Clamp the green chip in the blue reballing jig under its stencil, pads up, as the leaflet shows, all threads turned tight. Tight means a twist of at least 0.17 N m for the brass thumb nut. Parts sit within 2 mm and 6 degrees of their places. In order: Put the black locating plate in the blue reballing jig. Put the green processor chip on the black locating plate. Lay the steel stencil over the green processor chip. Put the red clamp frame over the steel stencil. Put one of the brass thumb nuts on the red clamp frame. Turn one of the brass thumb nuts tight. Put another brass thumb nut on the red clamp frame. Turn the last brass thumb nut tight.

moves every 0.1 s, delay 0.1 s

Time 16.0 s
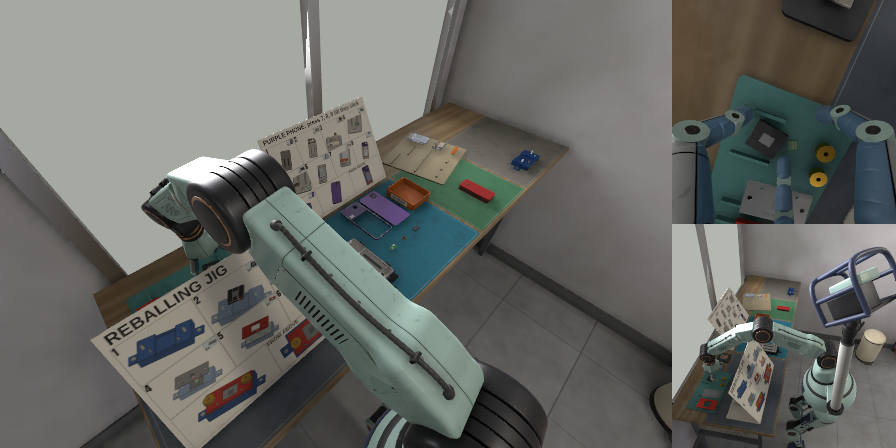C546 R419669375509598517553509416074t500455647i539523646m461523646e472563319

R499504501
R499502504
R499500506
R498500507
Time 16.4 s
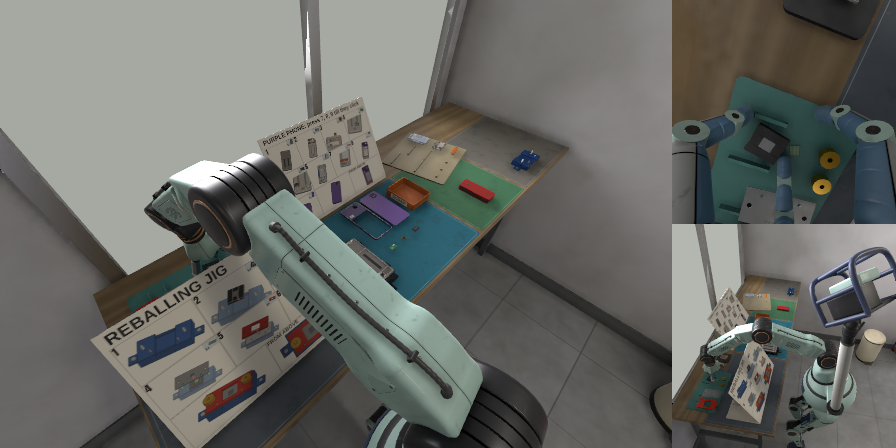C546 R419671376509598517553509415074t500455647i539523646m461523646e471565320

R498500507
R498498505
R499496501
R500489499
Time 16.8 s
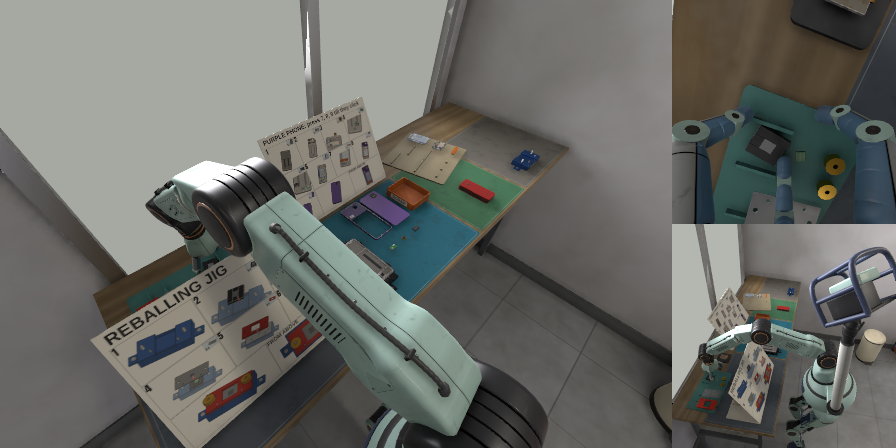C546 R418671379509598517553509415074t500455647i539523646m461523646e471567321

R501483498
R500481499
R500483500
R500491500
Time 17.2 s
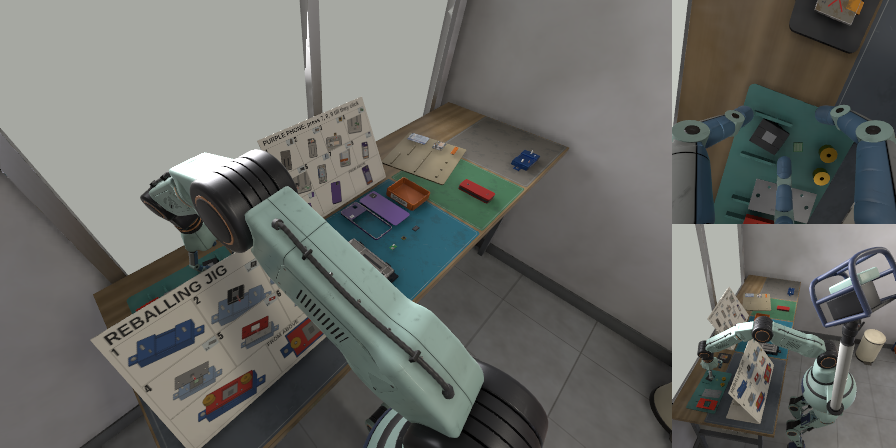C546 R418664378509598517553510415074t500455647i539523646m461523646e472563320

hold
hold
R500500500500505501500
R499500501499512501500
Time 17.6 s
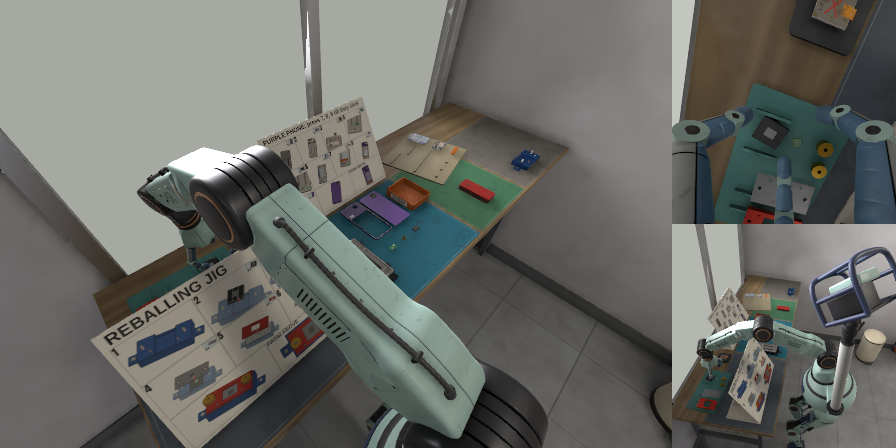C546 R418662378509598517553509415074t500455647i539523646m461523646e473562319

R498499502498523502500
R498499502498532502500
R498499502499538501500
R498499503499542501500
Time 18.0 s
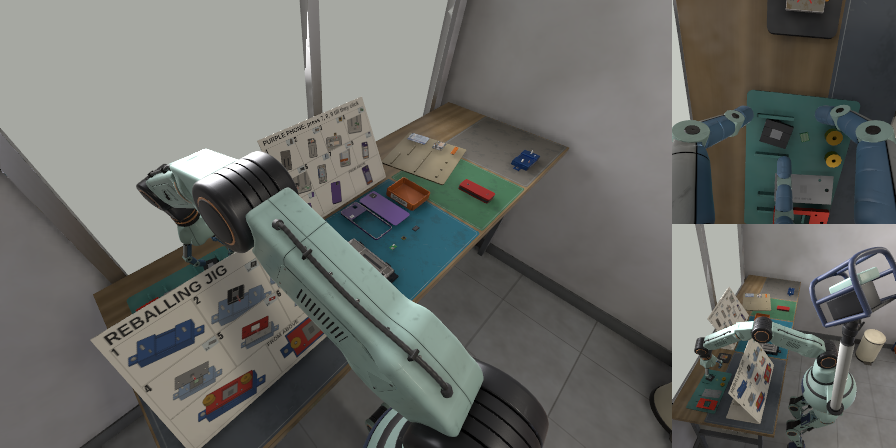C546 R418662378511599511523508403074t500455647i539523646m461523646e472566321

R498500503499543500500
R498500503499543499500
R497500502500541498500
R498499502500535497500
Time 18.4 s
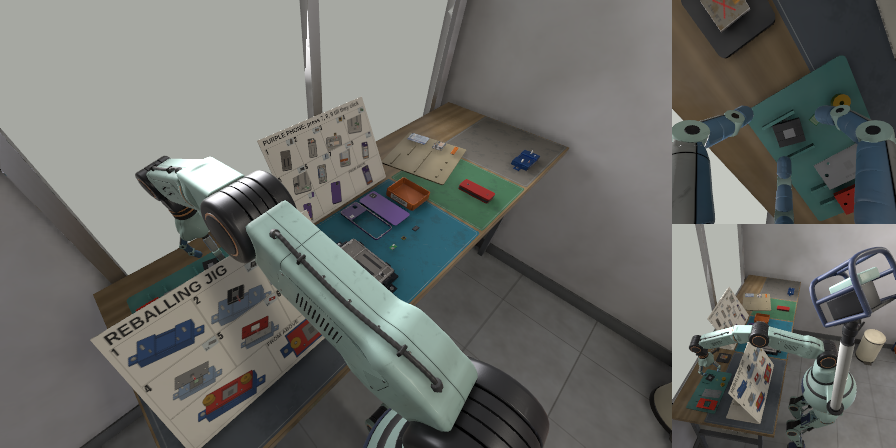C546 R417661379515599501459507409074t500455647i539523646m461523646e470576324

R499500501500526498500
R500500501500516499500
R500500500500508499500
hold
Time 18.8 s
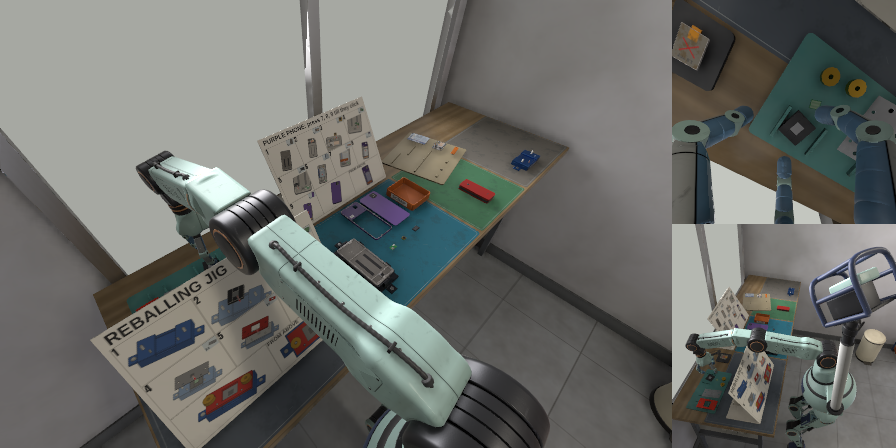C546 R416661380517598494426509433074t500455647i539523646m461523646e469587326

hold
hold
R499502501502499502500
R499504501504499504500
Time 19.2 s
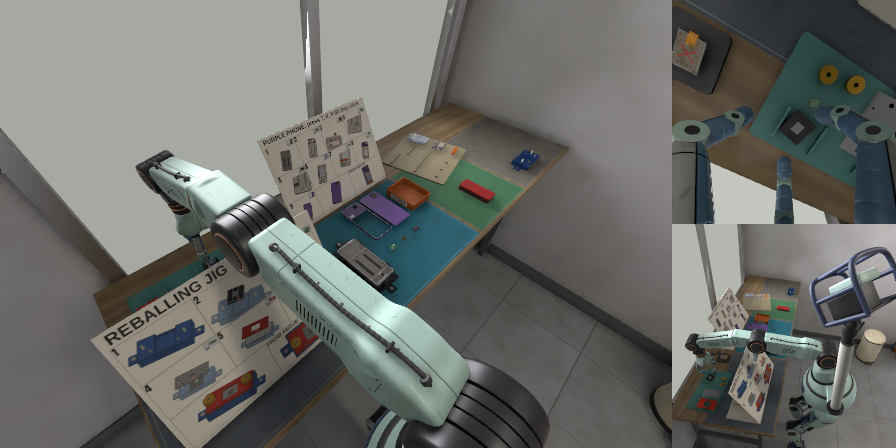C546 R416661380517598495426510434074t500455647i539523646m461523646e469585326

R499505500507500506500
R499507500509500508500
R499507500509499508500
R499508500509499508500
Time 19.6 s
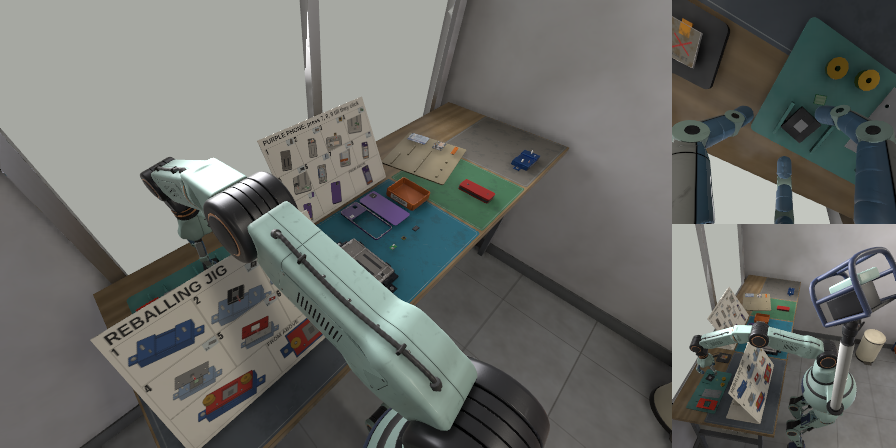C546 R415664380508600505425509434074t500455647i539523646m461523646e472571324

R499508500509500508500
R499508500508500507500
R499509500505500505500
R500510500503500502500
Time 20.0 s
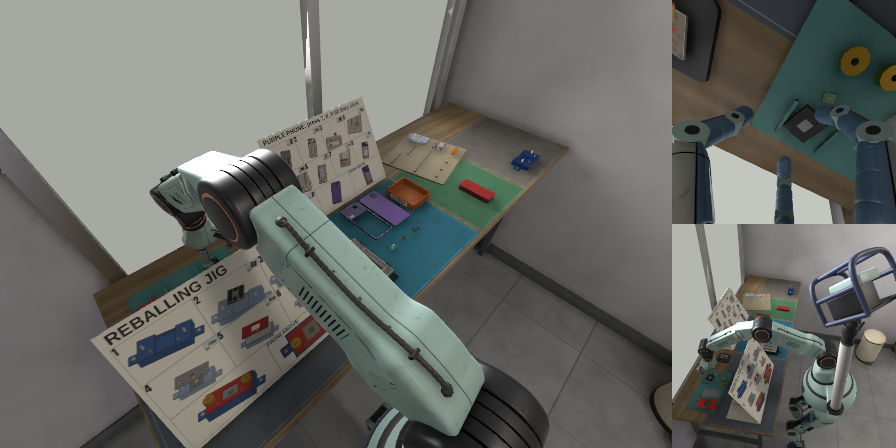C546 R414668381498599517425509435074t500455647i539523646m461523646e473564321

R500509501
R500506501
R499503502
R497501503
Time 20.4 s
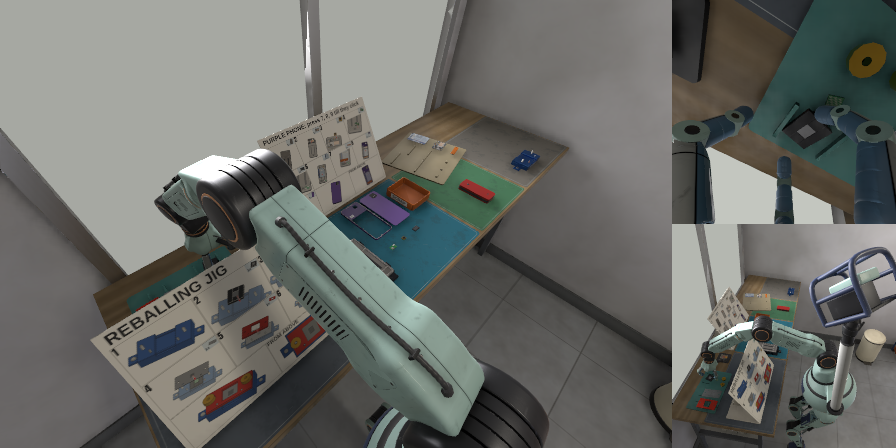C546 R414671381497598519424510435074t500455647i539523646m461523646e473565321

R495500505i499500500
R495500506
R495500506
R495501506
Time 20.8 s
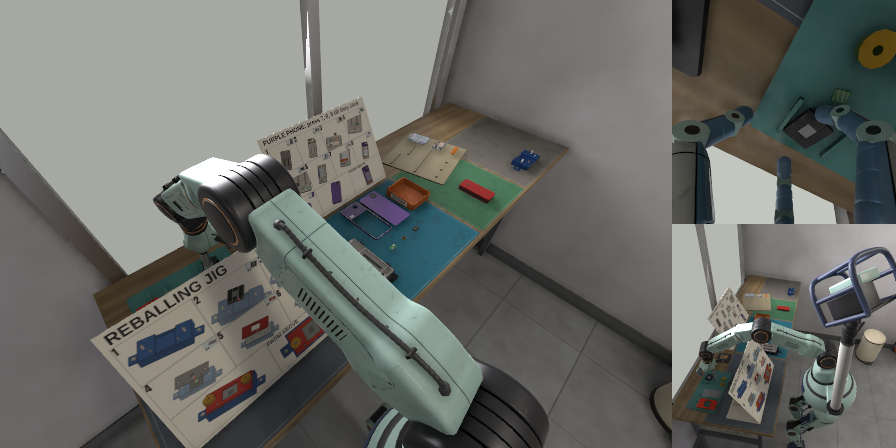C546 R413671383497598519424510435074t500455647i539523646m461523646e472567322

R495500506
R495500506
R495500506
R495500505
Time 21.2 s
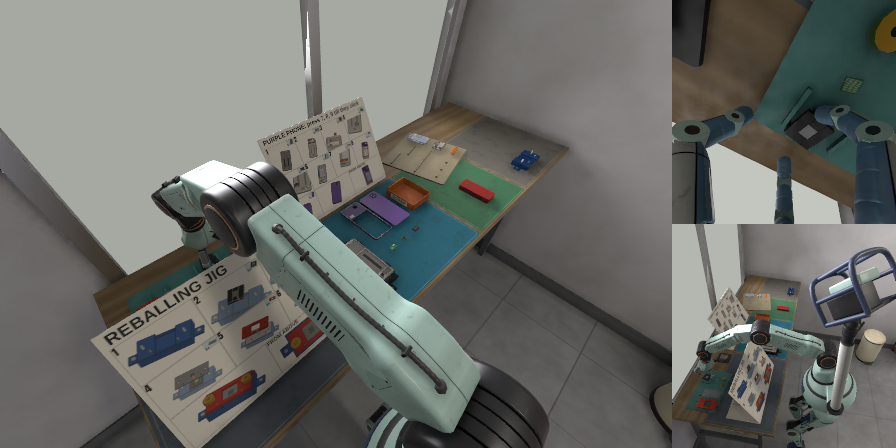C546 R411671386497598519424510435074t500455647i539523646m461523646e471571323

R497499503
R499496501
R500489500
R501483499
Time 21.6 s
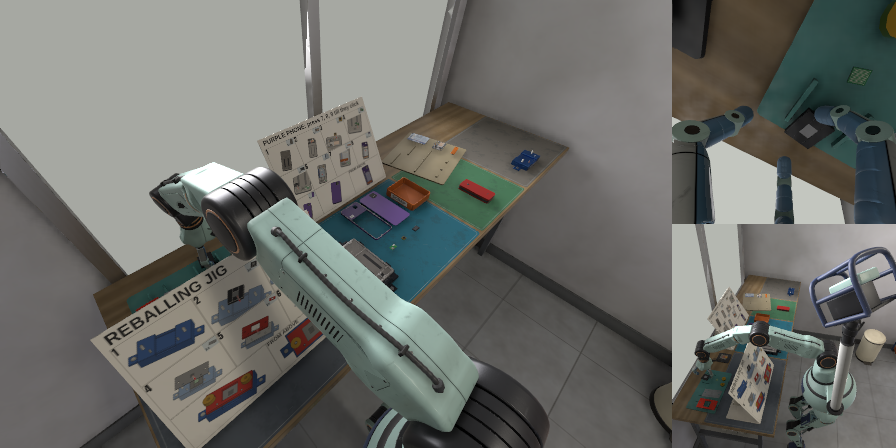C546 R409670387497598519424510435074t500455647i539523646m461523646e471573324

R501481499
R500483500
R500491500
hold
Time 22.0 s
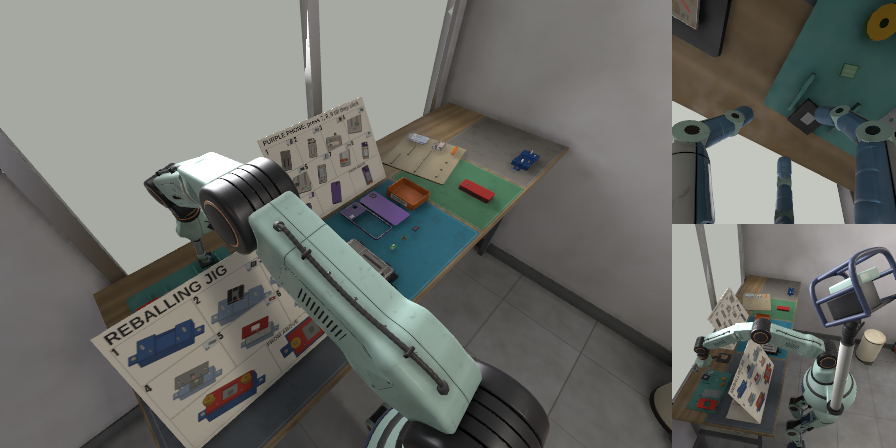C546 R409662387497598519424510435074t500455647i539523646m461523646e472568323

hold
R499500500499505501500t500505496i495497495m506496493
R499501499498512502500t500510492i490494488m510494488
R498502498497522504500t500511488i492495490m508495490
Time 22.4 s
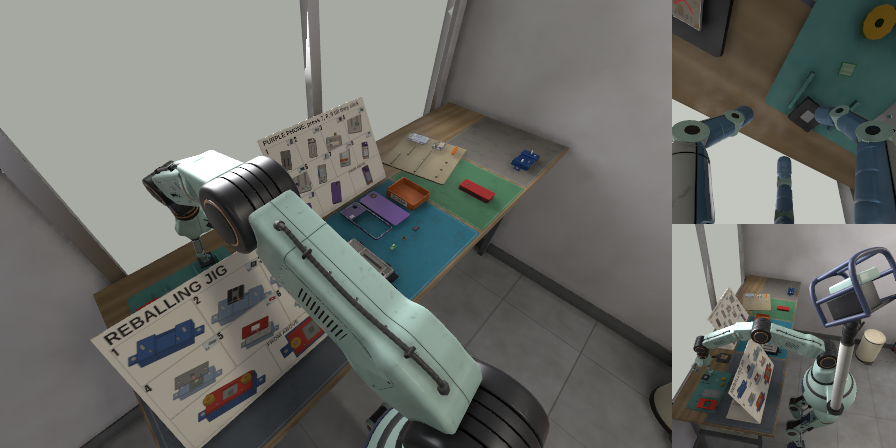C546 R409662387497598518423509437072t500456646i538522646m463522645e472568323

R498503497496530505500t500509496i494496499m505497500
R497504496495537505500t500499499i499499496m501499497
R497505496494541504500t500499499i499499497
R496504495494543504500t500499496
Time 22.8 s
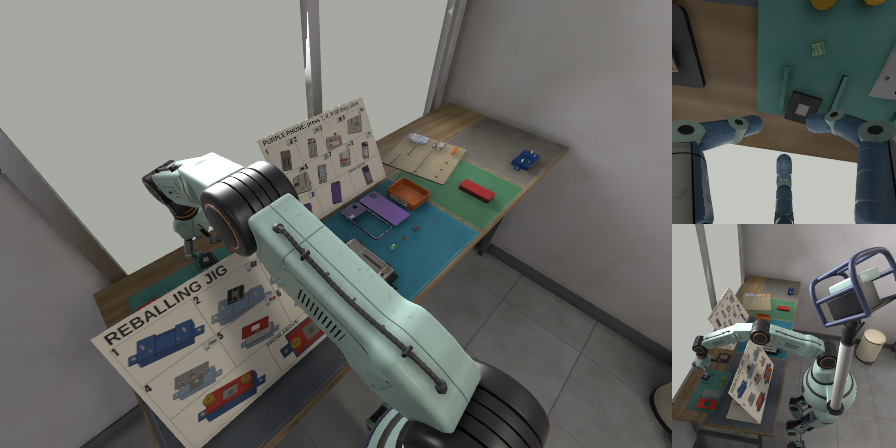C546 R408663385497599514403501475051t500467638i529517638m471517638e472571323

R496504496495544504500t500504497i498499499m502499499
R496504496495544503500t500508497i490494496m510494496
R497505496495542502500t500501499i499500499m501500499
R497504496495539501500t500498500i502502500m497502500
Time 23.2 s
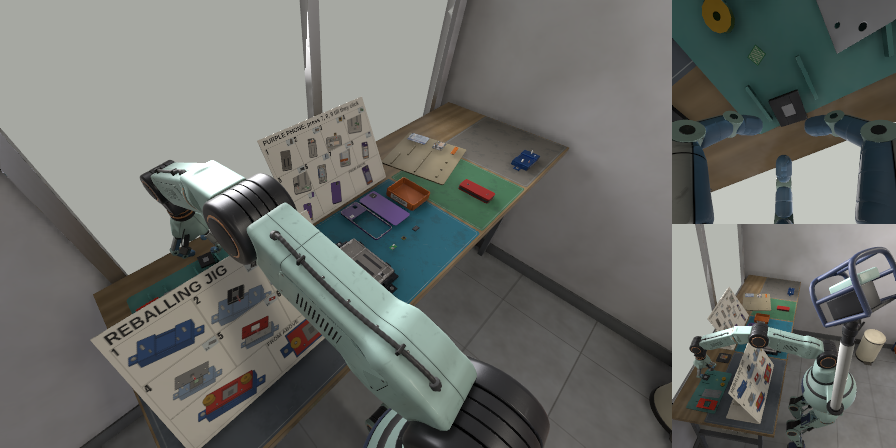C546 R407665383499600506411496546040t500470634i524514633m476513633e470579325

R497503496496535501500t500496500
R498502497497526500500i504502501m496502501
R499502498498516500500
R499501500499508500500
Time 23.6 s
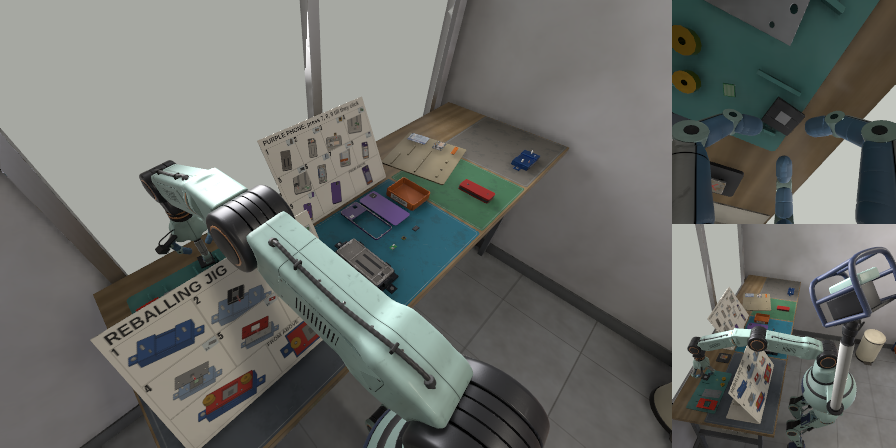C546 R406667381500600501441500581049t500467634i528516634m472516634e469584326

R500500500
hold
R500500500
R500501500
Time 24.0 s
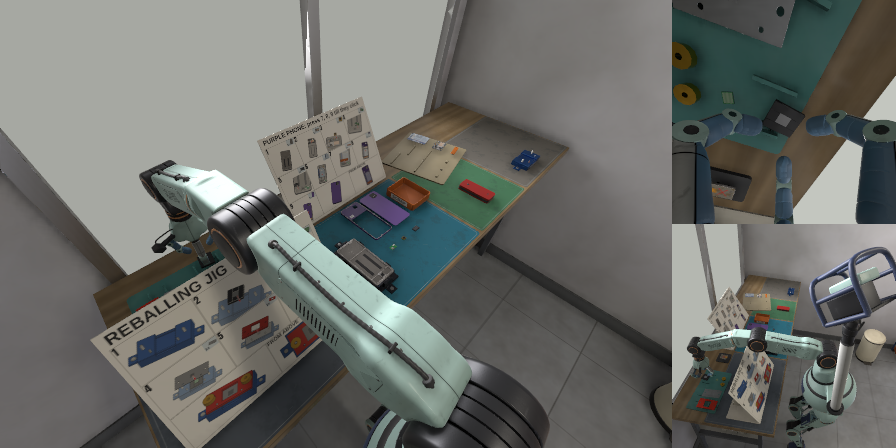C546 R405667381500600500445500583050t500467634i529516634m471516634e469584326

R500504500
R500509500
R500515501
R500517501
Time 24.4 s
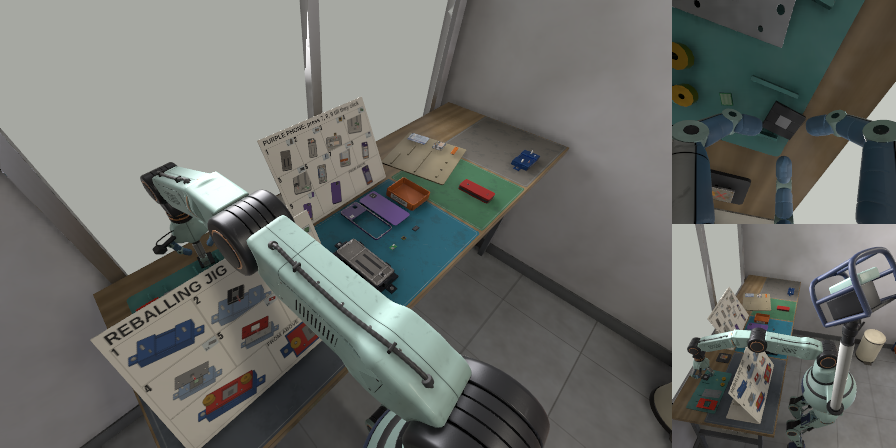C546 R406669381500600500445500583050t500467634i529516634m471516634e469586326

R500517501
R500513500
R501509500
R500505500
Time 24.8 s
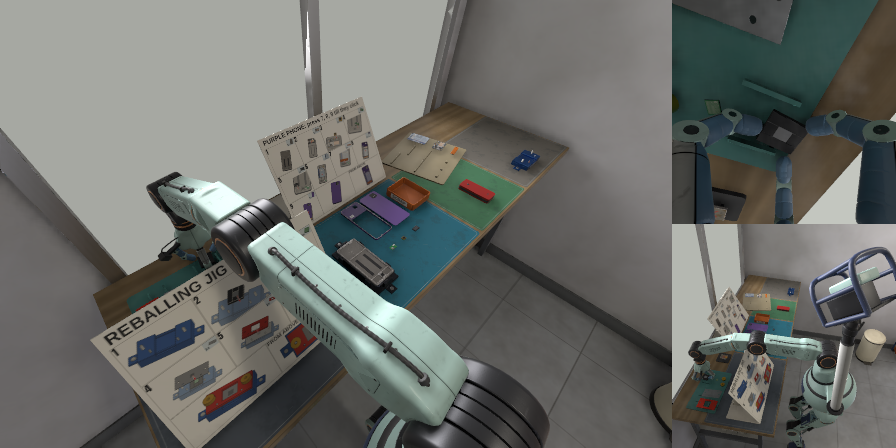C546 R406676381500600500445500583050t500467634i529516634m471516634e468590326

hold
hold
R500502500t500506499i495498499m505498499
hold
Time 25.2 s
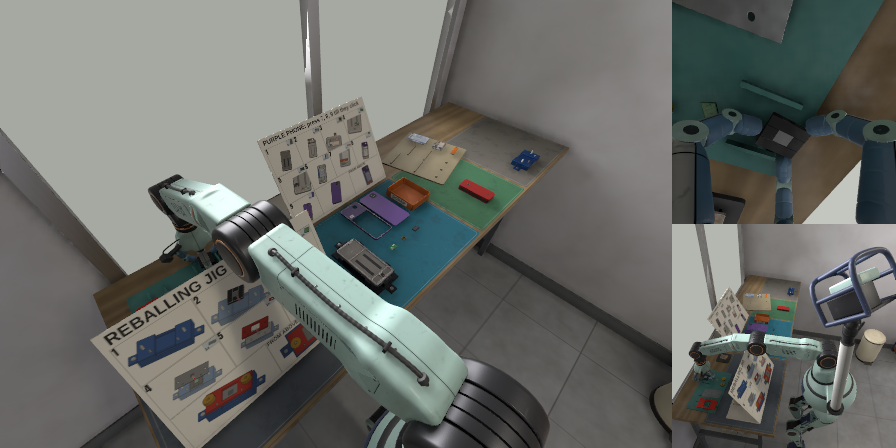C546 R406677382500600500445500583050t500467634i528516633m471516633e468591326

R500503500t500505499
Rt500499500i498498499m503498499
R500502500500501500500t500502498i492495496m508495496
Rt500507496i487492492m514492492
R500501500500500500500t500509496i485492492m515492492
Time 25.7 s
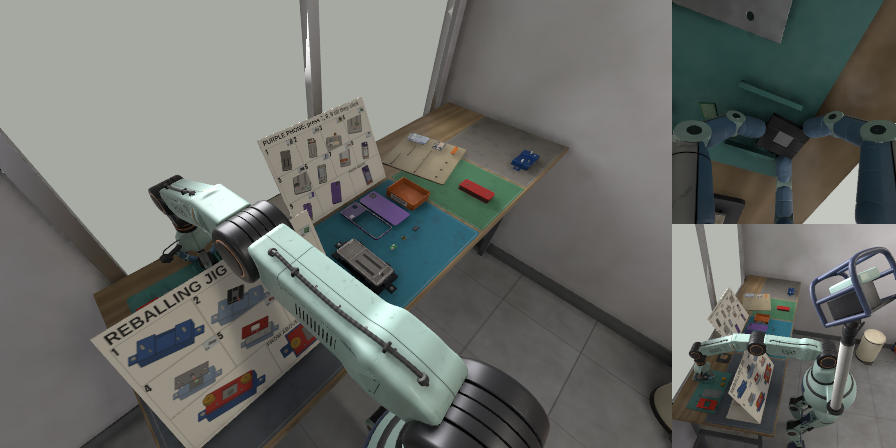C546 R405677382500600500445500584044t500470633i526515632m474515633e468591326

R500499500
R500494500i484494492
R500488500m516494492
R500483500t500505498m516495492
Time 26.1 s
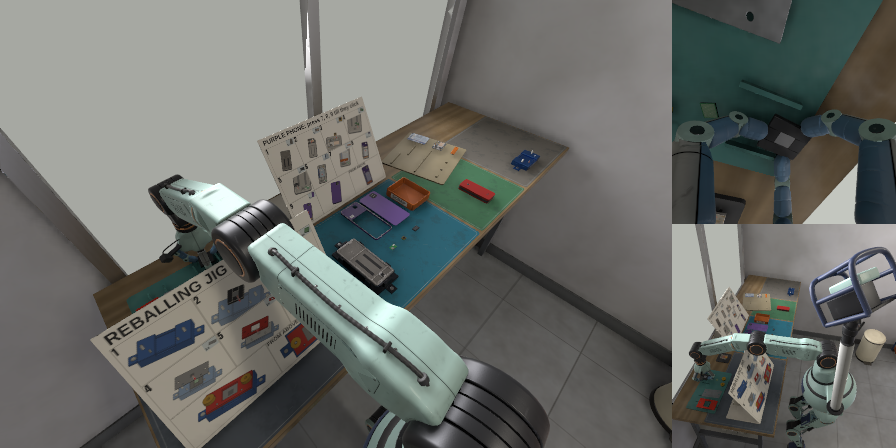C546 R406675382500600500445500584040t500474631i526512632m474512632e469589326

R500481500i484496492
R499483500
R500488499
R500494500m517496492
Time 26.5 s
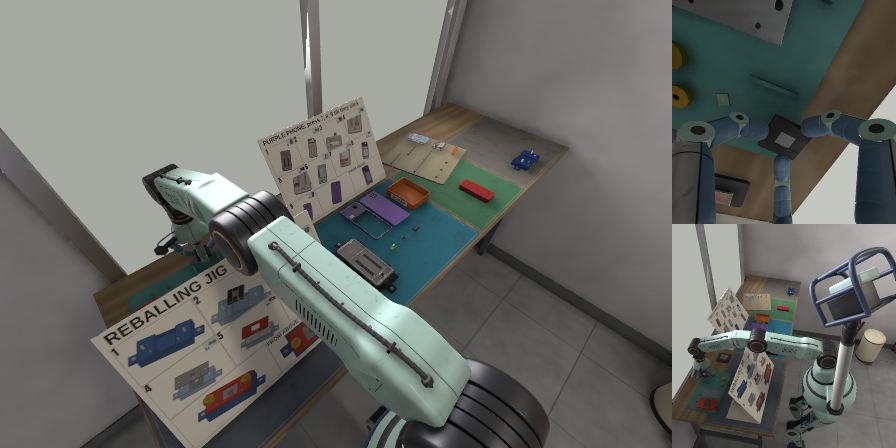C546 R405669382500600500445500584040t500474632i526512632m474512632e469586326

R500498500i483496492
hold
hold
R507496502m517496491
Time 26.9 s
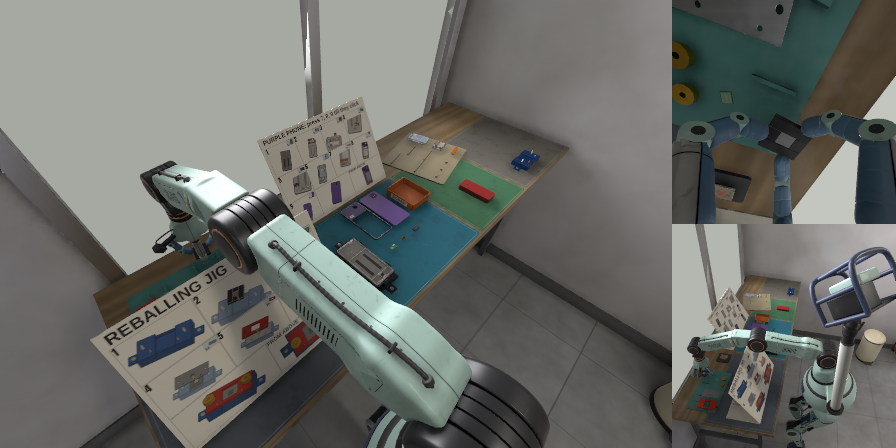C546 R405667381500600500445500584040t500474631i526513632m474512632e469584326

R516491504500499500500i483496492
R529484508500498500500t500504498m518496491
R542478511500498500500i482496491
R551475513500497500500
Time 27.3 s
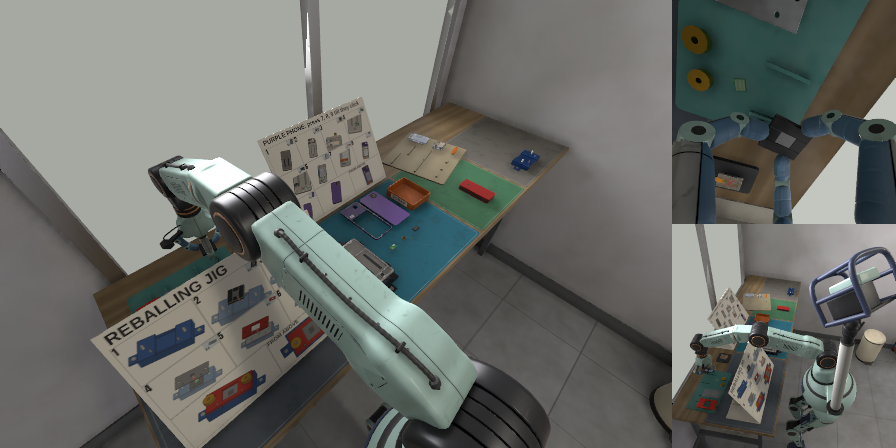C546 R413663383500600501444499583040t500474631i526513632m474513632e473575327

R557473515500497500500t500503499
R559475515499497500500m518497491
R560478515
R561483516500498499500i482497491
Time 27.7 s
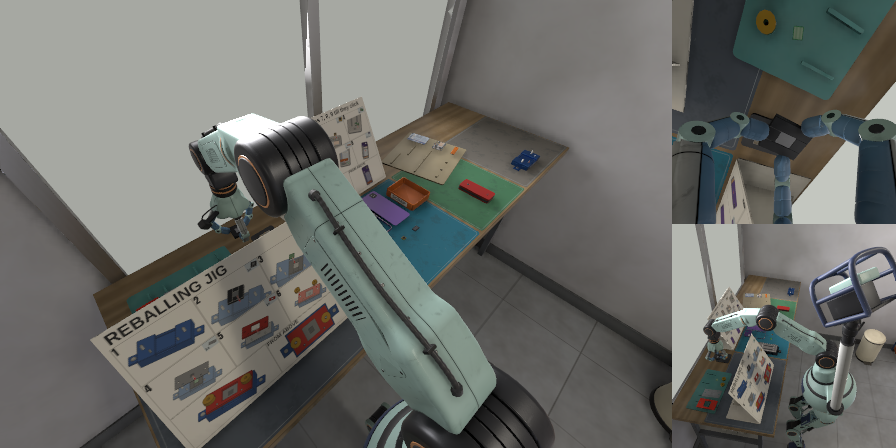C546 R436652390499600501440499580040t500475632i526513632m474513632e487554328

R562486516
R562491516m519497490
R565495517t500502499
R564498517
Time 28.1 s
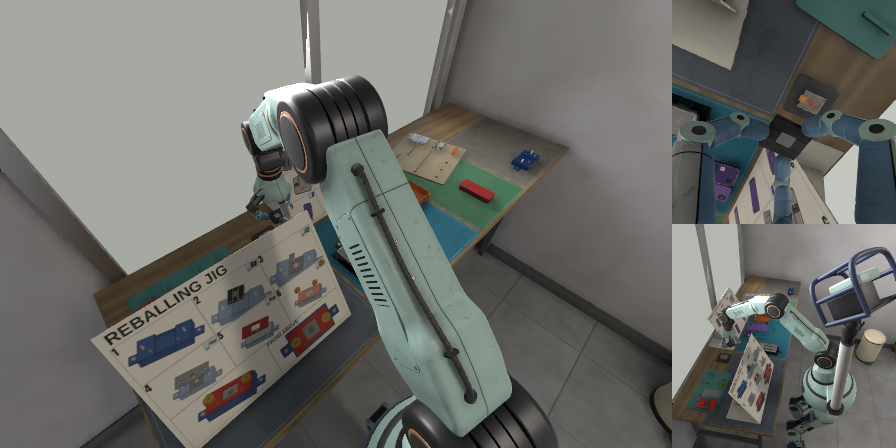C546 R464646396499600501439499579040t500475632i526513632m474513632e500544329

R564499517m518497491
R563499516
R564500516i481498491
R563500516m519497490
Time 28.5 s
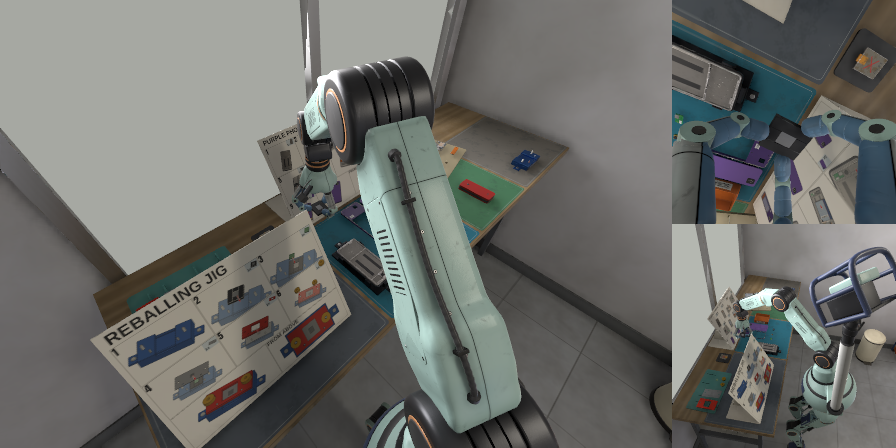C546 R492646404499600501439499579040t500475632i526513632m474513632e513540331

R564500516
R565500517t500501500i482498491m518498491
R563500516
R557499515
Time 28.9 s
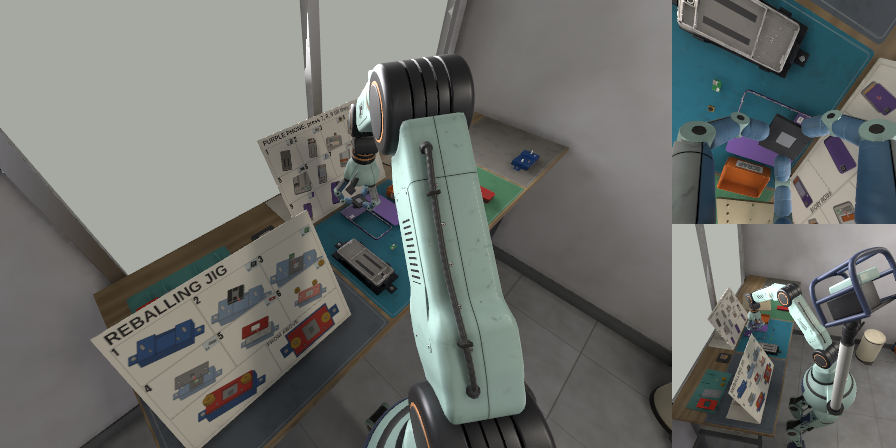C546 R520646411499600501439499579040t500475632i526513632m474513632e525541336

R551500513i481498490m519498490
R538500509
R523500506i481498491
R511500503
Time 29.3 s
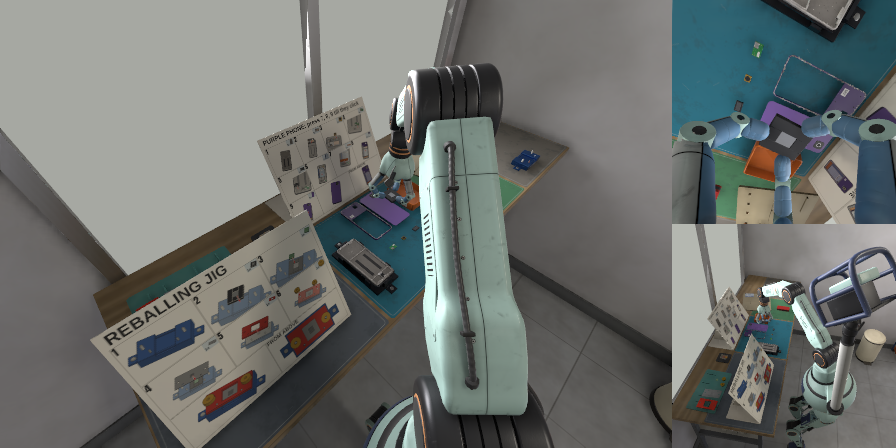C546 R542646416499600500439499579040t500475632i526513632m474513632e535544339

R503500501t500500499
Rt500499500i481499491
R499500500m519499490
Rt500505498i485493492m515493492
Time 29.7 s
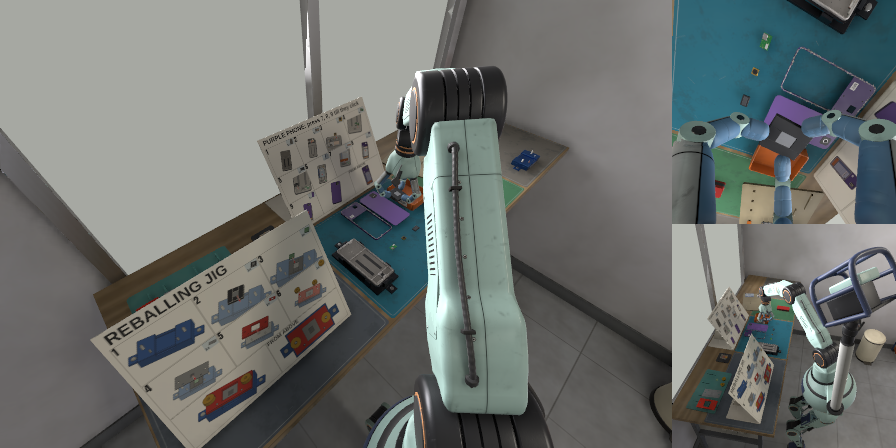C546 R545646417499600501439499579040t500475631i526513632m474513632e537545340

Rt500505497
hold
Ri485494492m515495492
Ri485495492 B500498500
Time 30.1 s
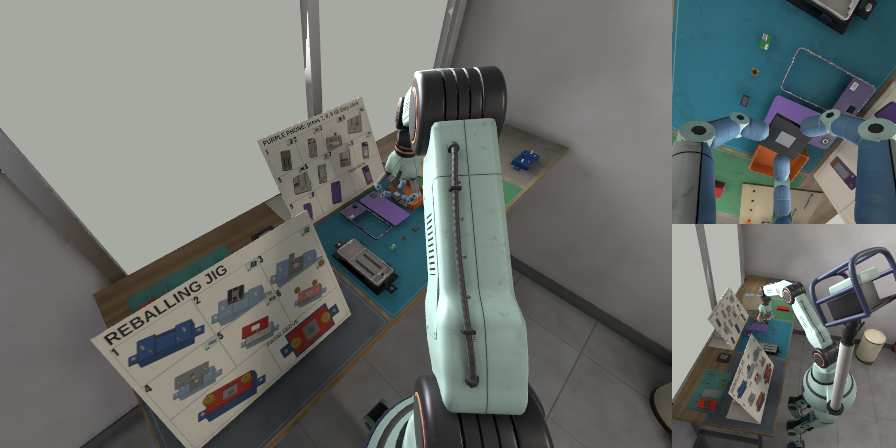C546 R545646417500600501439499579039t500475631i526512632m474511632e537545340

B500494500
Rt500504498 B501491500
B501489500
Ri485496492 B502486500
